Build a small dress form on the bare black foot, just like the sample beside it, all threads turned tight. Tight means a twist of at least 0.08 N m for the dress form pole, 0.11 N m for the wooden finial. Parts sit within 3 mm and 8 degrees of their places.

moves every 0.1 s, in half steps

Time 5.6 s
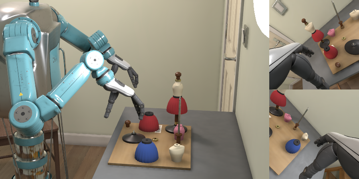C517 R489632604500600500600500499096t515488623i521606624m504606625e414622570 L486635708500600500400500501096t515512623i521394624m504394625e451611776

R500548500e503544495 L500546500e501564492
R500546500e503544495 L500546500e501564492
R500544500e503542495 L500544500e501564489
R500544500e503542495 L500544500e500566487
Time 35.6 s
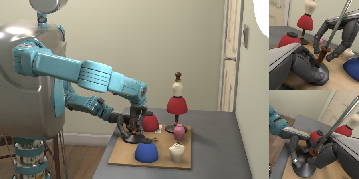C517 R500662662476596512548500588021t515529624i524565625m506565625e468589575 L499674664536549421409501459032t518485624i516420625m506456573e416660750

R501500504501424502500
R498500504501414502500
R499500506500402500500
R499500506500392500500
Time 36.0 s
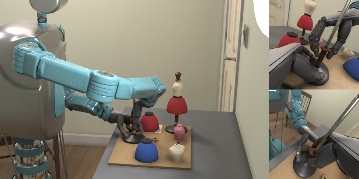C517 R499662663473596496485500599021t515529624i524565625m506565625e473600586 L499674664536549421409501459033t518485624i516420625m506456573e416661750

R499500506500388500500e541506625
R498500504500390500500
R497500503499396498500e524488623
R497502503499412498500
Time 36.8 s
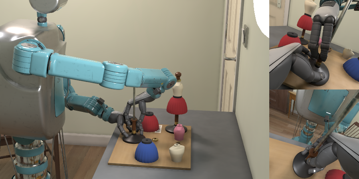C517 R499661663488596475409499542021t515529624i524565625m506565625e480600622 L499674664536549421409501459033t518486624i516420625m506456573e416660750

hold
R502502499
Rt501502500i500498500m500499500
Rt501505500i500495500m500496500
R500502497502500499500
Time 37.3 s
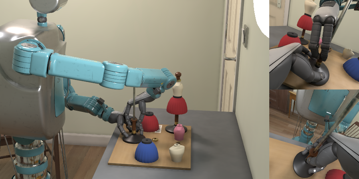C517 R499662663488596475409500542015t515532624i524562625m506563625e480600622 L499674664536549421409501459033t518486624i516420625m506456573e416660750

R500502497502502499500t500505500i500495500m500496500
R502500499t500499500i500495500m500496500
Rt500499500i500495500m500496500
Rt500503499i499499499m500500499
Rt501510497i499496498m500498498
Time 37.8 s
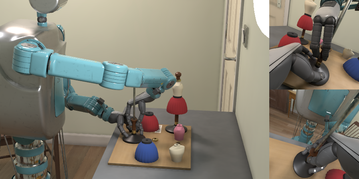C517 R499662663488596475410500543011t515532624i524558626m506559625e480600620 L499674664536549421409501459033t518485624i516420625m506456573e416660750

R502500499500502500500t501515495i498494497m500495497
R500500500500512500500t501513496e502494490
R500500500500526500500t501509498m500496499
R502500499500554500500i499495499
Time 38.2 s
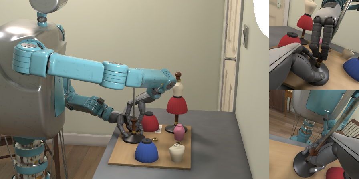C517 R499662663487596476414500551009t515535624i524557625m506559624e480600618 L499674664536549421409501459033t518485624i516420625m506456573e416660750

R503500497500580500500t501510497
R505500496500598500500e482500388
R503502495501606502500
R503502495503610500500t501512496i499494498m499495498e462490376
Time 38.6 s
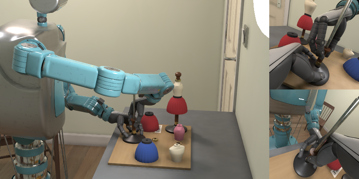C517 R499662662476596486453501588009t515535624i524557625m506559625e477600597 L499674664536549421409501459033t518485624i516420625m506456573e416660750

R502502496502610499500t501513496
R502500496500600500500t501514495i499493497m500494497
R502500496501586502500e470458439
R502502496502576499500
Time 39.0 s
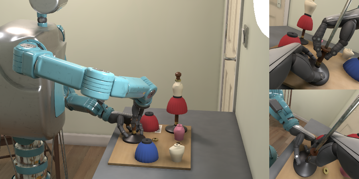C517 R499662662474596508532501595008t515535624i524557625m506559625e469594578 L499674664536549421409501459033t518485624i516420625m506456573e416660750

R500500497502564499500e491438479
R502500499503554500500e500442500
R500500500501546502500
R497500500501544502500
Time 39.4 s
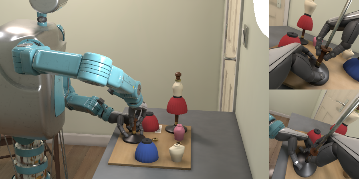C517 R499662662480596517564500577008t515535624i525557625m507559624e468583576 L499674664536549421409501459033t518485624i516420625m506456573e416660750

R497502500501548502500
R497502500500566500500
R499502498500584500500e492568496
R499502498500598500500
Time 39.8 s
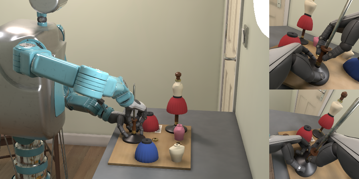C517 R499662662488596523589500546008t514536623i525557625m507560625e465594573 L499674664536549421409501459033t518486624i516420625m506456573e416660750

R500500500500606500500
R498500501502608499500e535558577
R498500501502604499500
R498500501499584498500t503513496m499493497
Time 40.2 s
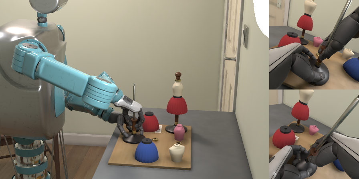C517 R499662662507596527597500474008t514536624i525557625m507560624e471606586 L499674664536549421409501459033t518486624i516420625m506456573e416660750

R500500500497556500500e518526563
R500500500498532501500
hold
hold
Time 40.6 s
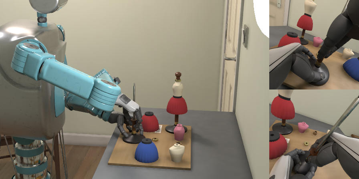C517 R499662663516596522581500441008t515535624i524557625m506559624e473610595 L499674664536549421409501459033t518486624i516420625m506456573e416660750

Ri498494498m500494498
Rt501507498i499497499m500497499
R502500499500496500500t500499500i501500500m500501500
R502500499500486500500i500501500
R502500499500472500500t500499500i500502500m500502500
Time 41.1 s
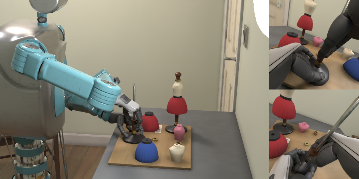C517 R499662663515596523583500445011t515533624i525558625m506560624e473610593 L499674664536549421409501459033t518486624i516420625m506456573e416660750

R503500497500444500500t500498500i500502500m500502500e484470443
R505502496500420500500t500497500i500503500m500504500
R505502496500402500500t500497500m500502500e464448410
R504502499501392502500i500502500
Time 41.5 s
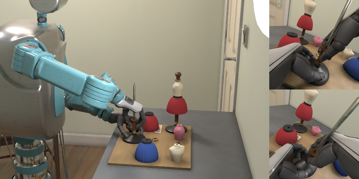C517 R499662662504596526599500483016t515531624i525560625m506563624e468602579 L499674664536549421409501459033t518486624i516420625m506456573e416660750

R503500500501394502500i500503500e474438446
R503498500501402502500m500501500
R504496502503418500500t500499500i499502500
R507498502503438500500
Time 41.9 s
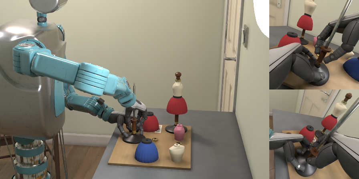C517 R498662662485596522585501553019t515530624i525563625m506564625e466589573 L499674664536549421409501459033t518486624i516420625m506456573e416660750

R506498501503454500500i499501500
R506500501500460500500
R506500501499460498500e508504509
R503500503499452498500m500500501e500552497
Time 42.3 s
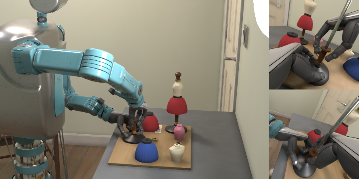C517 R500662662479596515559500581020t514529624i523565625m506564625e469582577 L499674664536549421409501459033t518486624i516420625m506456573e416660750

R500502503500438500500e498586501
R500500503501428502500e505588522
R500500503501416502500
R500500503500402500500
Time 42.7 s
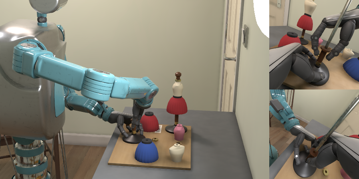C517 R499662662473596503514500599020t514529624i523565625m506564626e470598582 L499674664536549421409501459033t518486624i516420625m506456573e416660750

R499500506500392500500
R499502506500388500500
R498502504500390500500e535498627
R497500503499396498500
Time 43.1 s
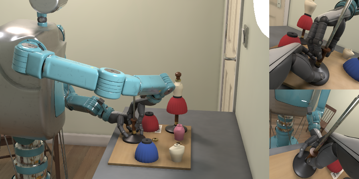C517 R499662663477596485440499580020t514529624i523565625m506564626e478602605 L499674664536549421409501459033t518486624i516420625m506456573e416660750

R498498501497412497500e515482599
R500500500496438498500
R502502499496464498500
R502502499499484498500
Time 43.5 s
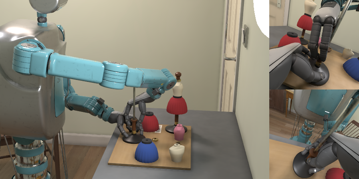C517 R499662663487596476411499546020t514529624i523565625m506564626e480600620 L499674664536549421409501459033t518486624i516420625m506456573e416660750

R502500499
hold
hold
R500500500498500501500t501501501i500499501m500497500
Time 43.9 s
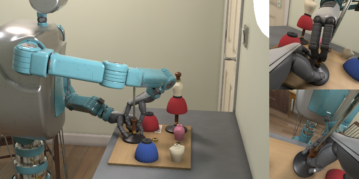C517 R499662663488596476410500543020t515529624i523565625m506564626e480600620 L499674664536549421409501459033t518486624i516420625m506456573e416660750

Rt501504501i500496501m500495500
Rt500505500i500495500m500495500
Rt500506500i500493500m500494500
Rt500501500i500493500m500494500
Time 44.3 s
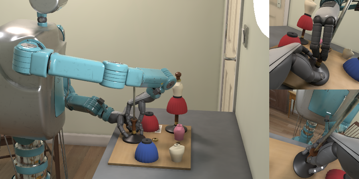C517 R499662663488596475409500542012t515533625i524560626m506559626e480600621 L499674664536549421409501459033t518486624i516420625m506456573e416660750

Ri500494500m500499500
Rt500506498i500497498m500498498
R502500499500502500500t501513496i499495497m500496497
R503500500500514500500t501518495i498494497m500493497
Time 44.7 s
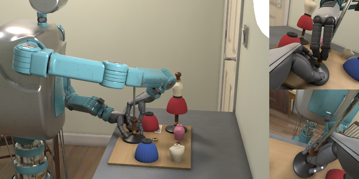C517 R499662663488596475410500544009t515534625i524557625m506558625e480600621 L499674664536549421409501459033t518486624i516420625m506456573e416660750

R503500500500530500500t501513496i499495498m500494497
R503500497500556500500
R503500497500582500500m499493497e492500408
R503500495500600500500
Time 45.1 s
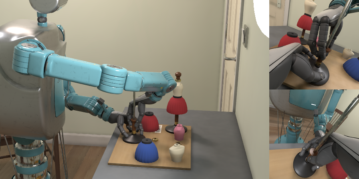C517 R499662663479596483439501579008t515534624i524557625m506558625e479600609 L499674664536549421409501459033t518486624i516420625m506456573e416660750

R503500495501608502500t501514496i498494498e471494374
R501500494501610502500t502515495i498493498m500492497
R501500494502608499500t502517494m500491496
R501500494502598499500e459472412
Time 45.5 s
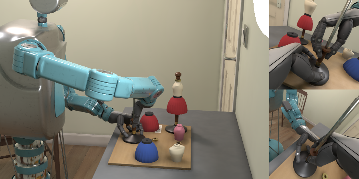C517 R499662662473596503512500599008t515535624i524557625m507558625e472598584 L499674664536549421409501459033t518486624i516420625m506456573e416660750

R499500496500584500500e473452442
R500502497501574502500
R500500497503562500500e493438482
R500500497503552500500
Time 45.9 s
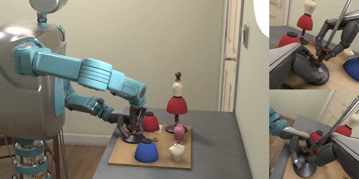C517 R499662662478596516558499582008t515535624i524557625m507558625e468588576 L499674664536549421409501459033t518486624i516420625m506456573e416660750

R499500498501544502500
R497500500500542503500
R497500500498546501500t502514496m499492497
R494502499498562501500t503516495m499491496
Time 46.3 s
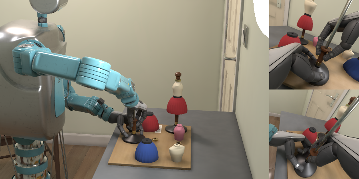C517 R499662662484596522581500559008t514535624i524557625m506558626e466586574 L499674664536549421409501459033t518486624i516420625m506456573e416661750

R496502498500582500500e488570492
R497502500502596499500i498492497
R497502500502606499500m500490496e522564549
R496500501502608499500
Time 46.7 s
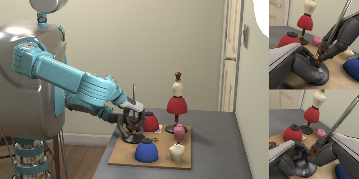C517 R499662662502596528600500494008t515535624i524557625m506558626e467600576 L499674664536549421409501459033t518486624i516420625m506456573e416660750

R497500503500604500500e538554593
R497500503500586500500
R497500503500560500500
R498500501498534501500
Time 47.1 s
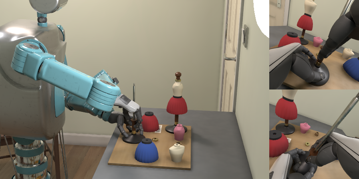C517 R499662662516596524583500444008t515535624i524557625m507558626e472609592 L499674664536549421409501459033t518486624i516420625m506456573e416660750

R500500500498516501500
hold
R500500500
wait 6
Rt502509498i499496499m499495498
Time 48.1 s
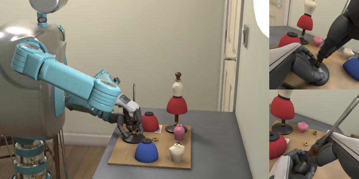C517 R499662662516596522581500441008t515534625i523557625m507558626e473611594 L499674664536549421409501459033t518486624i516420625m506456573e416660750

R500498500500496500500t499500500i500499500m500499500
R500498500500486500500t500499500i500501500m500501500
R500500500500472500500t500499500i500501500m500502500e495478473
R503500500500444500500t500498499i500502499m500502499
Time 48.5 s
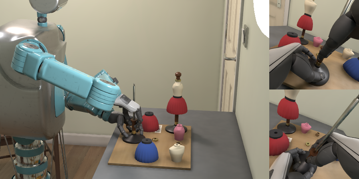C517 R499662663513596524589500454012t515533625i524559626m506560626e472609591 L499674664536549421409501459033t518486624i516420625m506456573e416660750

R504500499500418500500t500497500i500502500m500503500
R505502496500402500500t500495500i500506500m500506500e464450410
R504502499501394502500t500497500i500505500m500505500
R504500499501396502500m500502500e475438448
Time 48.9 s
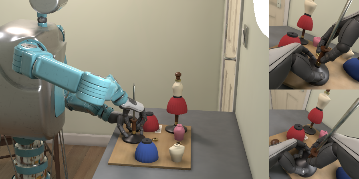C517 R498662663493596526597501523022t515528625i524564625m506566626e466599575 L499674664536549421409501459033t518486624i516420625m506456573e416660750

R504498499501402502500
R506498501503418500500
R508498501503440500500m500499499
R507498499500454500500
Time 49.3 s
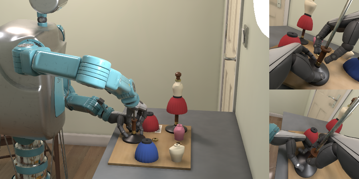C517 R499662662481596520572500569021t515528624i524565625m506565625e467585574 L499674664536549421409501459033t518486624i516420625m506456573e416660750

R506498501500458500500e514472520
R504500502500458500500e505518506
R503502503500452500500e499560498
R501500502500438500500e499584506
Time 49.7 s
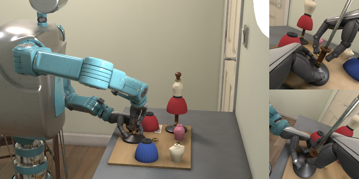C517 R499662663476596514551500586021t515528624i524565625m506565625e468587577 L499674664536549421409501459033t518486624i516420625m506456573e416660750

R500502503500426500500
R500502503501414502500
R499500506500400500500
R499500506500392500500
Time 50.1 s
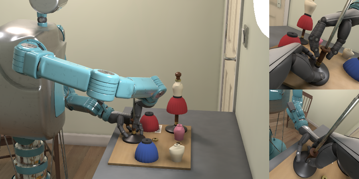C517 R499662662472596498493500600021t515528624i524565625m506565625e473599587 L499674664536549421409501459033t518486624i516420625m506456573e416660750

R499500506500388500500
R498500504500390500500e532500627
R497500503499396498500
R498500501499416498500e512484599
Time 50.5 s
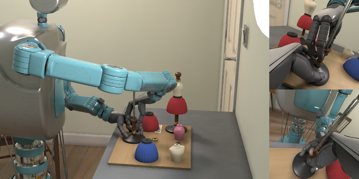C517 R499662663481596481426498567021t515528624i524565625m506565625e480601612 L499674664536549421409501459033t518486624i516420625m506456573e416660750

R500500500496442498500
R502500499496466498500
hold
R502502499499496498500
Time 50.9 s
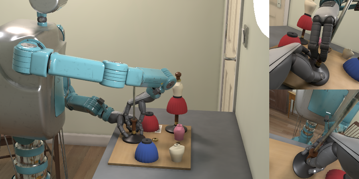C517 R499662663487596475410499543021t515528624i524565625m506565625e480599621 L499674664536549421409501459033t518486624i516420625m506456573e416660750

R502500499
hold
Rt500503500i500497500m500498500
Rt500505500i500495500m500496500
